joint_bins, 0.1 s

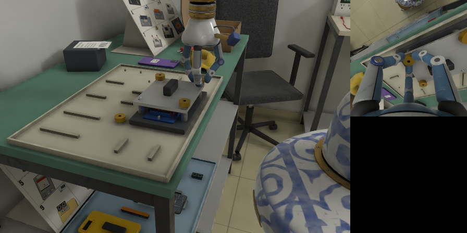R joints 11 27 -45 116 26 47 -91, 323 -301 934, -1 0 -100, 94 34 -1, 20, tips 0 -17 145, 16 7 145, -16 10 146. Torso joints 535. Base. Camera 326 355 1208, 8 -86 -51, -100 -9 -1

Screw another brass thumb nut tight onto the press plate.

121 134 117 128 139 132 161 10 128 128 128 128 128 128 128 128 128 129 128 128 128
